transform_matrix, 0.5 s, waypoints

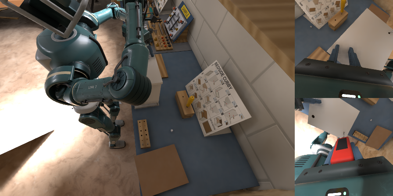R 320 -74 1294, -1 -1 -100, 64 -77 0, 42. L 413 105 1115, 33 -57 -76, -87 -50 0, 30. Base. Camera 286 -575 1712, 9 53 -85, 99 -15 1
right matrix: 0.772 0.636 -0.008 0.320 0.636 -0.772 -0.009 -0.074 -0.012 0.001 -1.000 1.294; gripper: 0.042
left matrix: 0.376 -0.867 0.327 0.413 -0.657 -0.498 -0.566 0.105 0.653 -0.002 -0.757 1.115; gripper: 0.030
base: 0.000 0.000 0.000

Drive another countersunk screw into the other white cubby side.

right matrix: 0.772 0.635 -0.010 0.322 0.635 -0.772 -0.009 -0.074 -0.014 0.001 -1.000 1.289; gripper: 0.020
left matrix: 0.384 -0.866 0.319 0.414 -0.667 -0.499 -0.554 0.105 0.639 0.000 -0.769 1.106
